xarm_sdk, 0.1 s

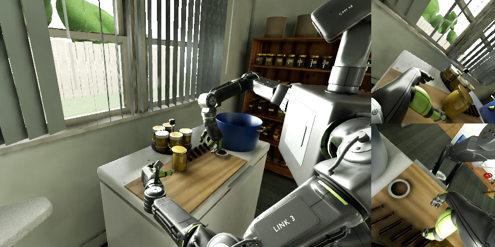R 364 -308 110, 39 -18 -91, -82 38 -42, 63, tips 15 8 125, 24 86 126, 6 86 126, -10 40 66, -21 40 59. L 533 -118 70, -26 -94 -21, -96 27 0, 88, tips 15 6 124, 20 -95 127, 4 -100 125, -12 -100 122, -27 -98 106. Base. Camera 309 562 527, 18 -92 -34, -98 -20 4
right.set_servo_cartesian([363.8, -307.6, 109.6, -154.9, 0.1, -115.1])
right.set_gripper_position(561)
right.move_thumb(14.5, 7.8, 125.0)
right.move_index(24.0, 86.1, 126.2)
right.move_middle(6.1, 86.2, 125.6)
right.move_ring(-9.7, 40.3, 66.0)
right.move_little(-21.1, 39.5, 59.0)
left.set_servo_cartesian([533.4, -118.0, 70.1, -179.1, -77.7, -106.6])
left.set_gripper_position(781)
left.move_thumb(15.0, 5.8, 124.1)
left.move_index(20.5, -95.0, 127.3)
left.move_middle(3.6, -99.7, 125.1)
left.move_ring(-12.5, -100.1, 121.6)
left.move_little(-27.5, -97.7, 105.8)
base.move(0.0, 0.0, 0.0)

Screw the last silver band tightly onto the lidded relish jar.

right.set_servo_cartesian([332.6, -354.6, 95.2, -166.0, 0.1, -113.6])
right.set_gripper_position(740)
right.move_thumb(14.6, -2.7, 124.7)
right.move_index(24.0, 96.4, 125.8)
right.move_middle(6.1, 96.4, 125.4)
right.move_little(-20.8, 39.5, 59.0)
left.set_servo_cartesian([533.7, -118.3, 69.7, -179.1, -77.8, -106.5])
left.set_gripper_position(786)
left.move_thumb(14.9, 6.1, 124.5)
left.move_index(20.8, -99.1, 125.4)
left.move_middle(3.5, -99.5, 125.1)
left.move_ring(-12.5, -100.0, 121.7)
left.move_little(-28.0, -99.6, 104.8)
